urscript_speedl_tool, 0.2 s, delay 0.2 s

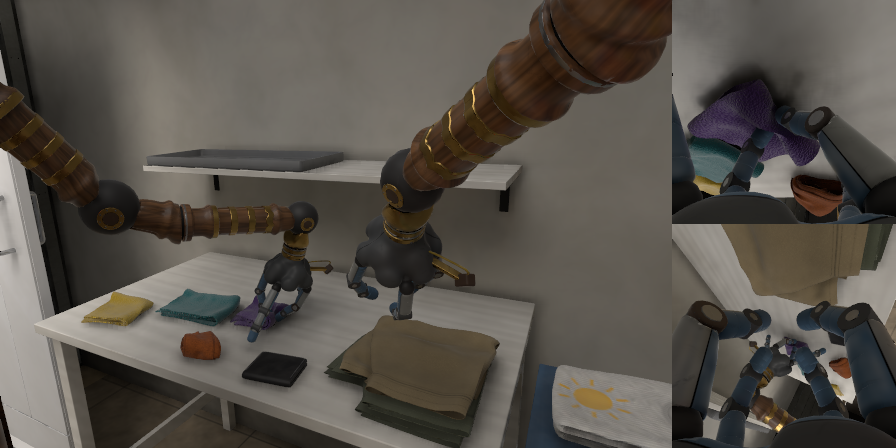R 88 315 740, -2 79 62, -99 6 -11, 46, tips 0 -33 179, 33 0 179, 0 33 179, -33 0 179. L -167 527 1086, -27 96 10, 89 29 -35, 10, tips 0 0 176, 135 0 166, 1 -30 177, -134 0 167. Base. Camera 545, -1 25 97, 100 3 0

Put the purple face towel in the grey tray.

speedl(in_tool([0.000, 0.000, 0.000, 0.00, 0.00, 0.00]), a=5) # right
rq_move(195) # right
set_thumb([0.000, 0.000, 0.000]) # right
set_index([0.000, 0.000, 0.000]) # right
set_middle([0.000, 0.000, 0.000]) # right
set_ring([0.000, 0.000, 0.000]) # right
speedl(in_tool([0.001, -0.010, -0.015, -0.01, 0.00, 0.02]), a=5) # left
rq_move(255) # left
set_thumb([0.000, 0.000, 0.000]) # left
set_index([-0.027, 0.000, 0.016]) # left
set_middle([0.000, 0.000, 0.000]) # left
set_ring([0.029, 0.000, 0.016]) # left
set_base([0.000, 0.000, 0.00])
